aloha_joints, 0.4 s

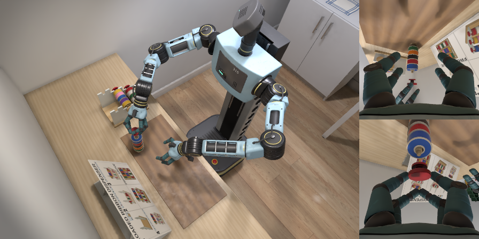R joints 70 27 -61 83 57 -67 -72, 653 -58 232, 55 34 -76, -53 85 0, 37, tips 19 -25 130, 19 28 131, -19 6 125, -19 -6 125. L joints 104 44 -117 94 -68 34 70, 579 98 181, 33 -54 -78, 85 53 0, 72, tips 19 44 131, 19 -44 131, -19 -44 131, -19 44 131. Torso joints 693. Base. Camera 860 524 1333, -33 -40 -86, -81 59 4
[1.816, 0.767, -2.041, 1.646, -1.191, 0.600, 1.227, 0.64, 0.019, 0.044, 0.131, 0.019, -0.044, 0.131, -0.019, -0.044, 0.131, -0.019, 0.044, 0.131, 1.219, 0.470, -1.066, 1.455, 0.999, -1.178, -1.265, 0.33, 0.019, -0.025, 0.130, 0.019, 0.028, 0.131, -0.019, 0.006, 0.125, -0.019, -0.006, 0.125, 0.693, 0.000, 0.000, 0.000]

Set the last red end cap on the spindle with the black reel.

[1.816, 0.767, -2.041, 1.647, -1.191, 0.600, 1.227, 0.64, 0.019, 0.044, 0.131, 0.019, -0.044, 0.131, -0.019, -0.044, 0.132, -0.019, 0.044, 0.131, 1.176, 0.474, -1.075, 1.438, 0.994, -1.136, -1.278, 0.20, 0.019, -0.007, 0.126, 0.019, -0.002, 0.121, -0.019, 0.001, 0.122, -0.019, 0.000, 0.122, 0.693, 0.000, 0.000, 0.000]
